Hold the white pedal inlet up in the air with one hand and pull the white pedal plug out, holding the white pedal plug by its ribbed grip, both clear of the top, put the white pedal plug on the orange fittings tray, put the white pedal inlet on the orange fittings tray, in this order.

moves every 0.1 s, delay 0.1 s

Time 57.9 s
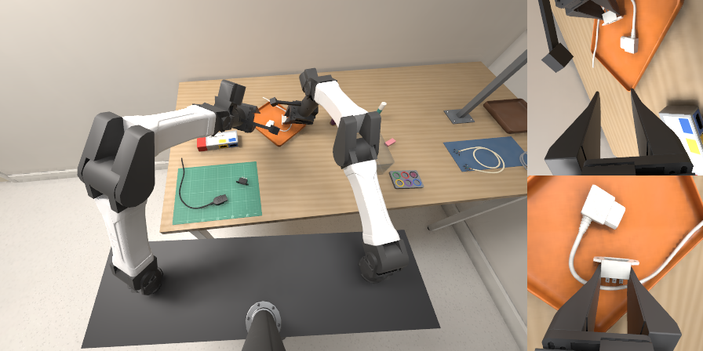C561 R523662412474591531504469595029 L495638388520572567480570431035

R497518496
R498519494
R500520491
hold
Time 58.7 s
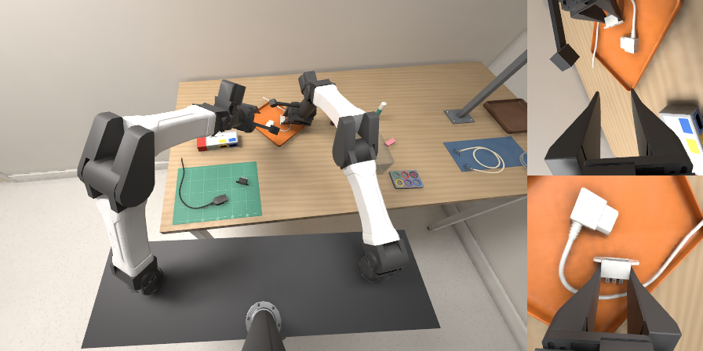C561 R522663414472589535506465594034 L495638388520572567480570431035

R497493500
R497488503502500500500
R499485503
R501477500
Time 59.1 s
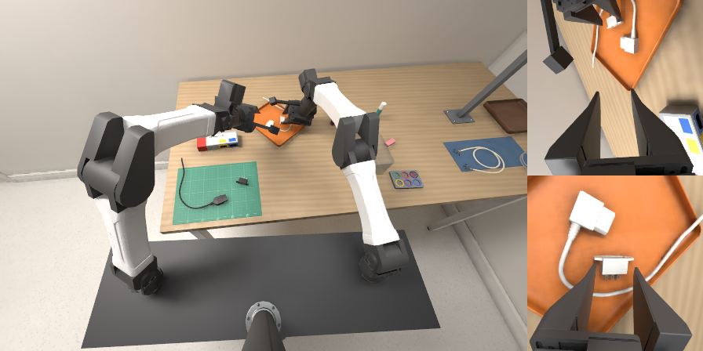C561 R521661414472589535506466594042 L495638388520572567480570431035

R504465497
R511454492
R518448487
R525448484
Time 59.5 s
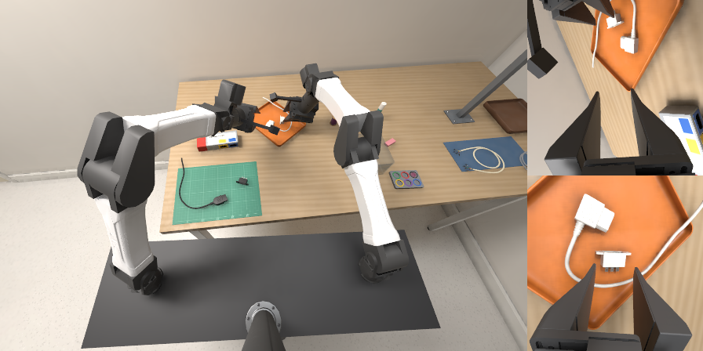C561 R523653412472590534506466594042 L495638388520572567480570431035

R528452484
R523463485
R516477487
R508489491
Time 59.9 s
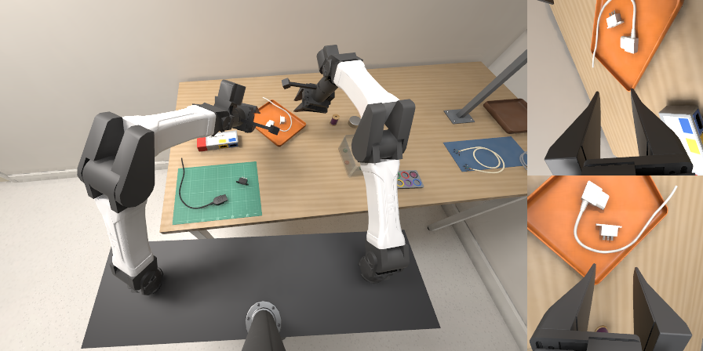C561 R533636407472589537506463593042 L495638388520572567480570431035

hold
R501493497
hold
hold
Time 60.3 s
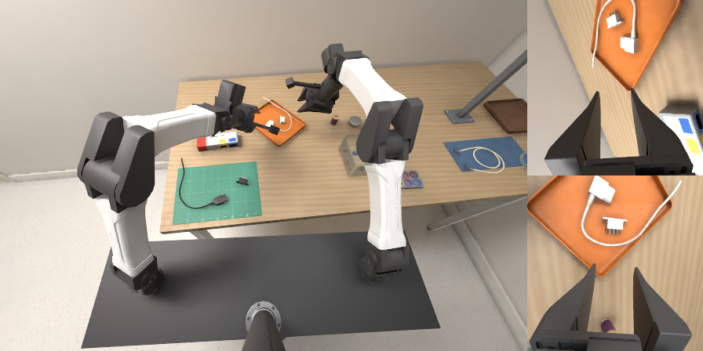C561 R534635405473589535506465593042 L495638388520572567480570431035

hold
hold
hold
hold
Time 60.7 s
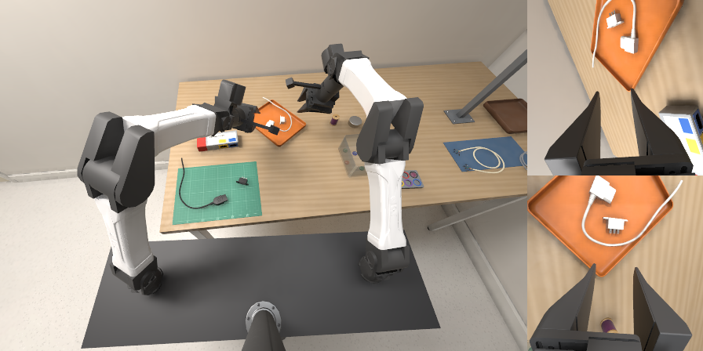C561 R534635405473590535506465594042 L495638388520572567480569431035

hold
hold
hold
hold
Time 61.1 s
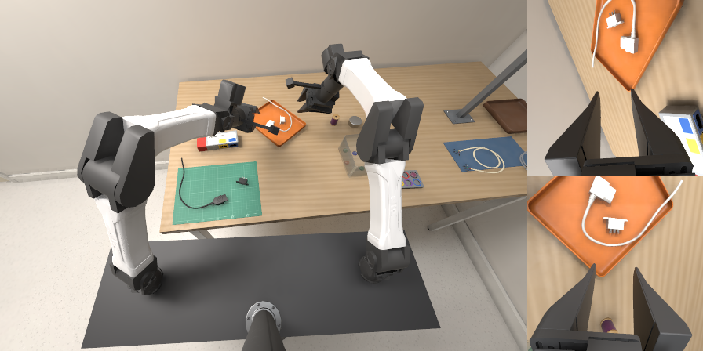C561 R534635405473590535506465594042 L495638388520572567480569431035

done
